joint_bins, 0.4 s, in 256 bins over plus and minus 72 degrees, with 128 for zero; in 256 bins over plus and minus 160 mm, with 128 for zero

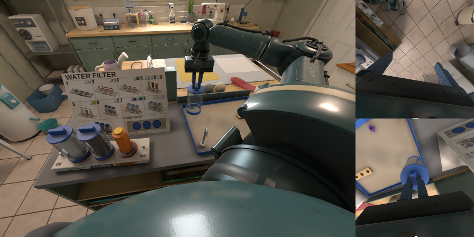R joints 99 84 -92 97 92 -96 57, 398 -485 1080, 0 0 -100, 68 73 0, 13. L joints 139 84 -109 111 -74 115 -150, 330 419 1207, 0 0 -100, 0 100 0, 110. Torso joints 474. Base. Head -45 46. Camera 86 -57 1403, 49 -49 -72, -71 -71 0

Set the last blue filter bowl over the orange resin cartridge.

144 125 121 142 135 121 120 0 130 128 126 128 128 128 128 255 128 128 128 128 128 128
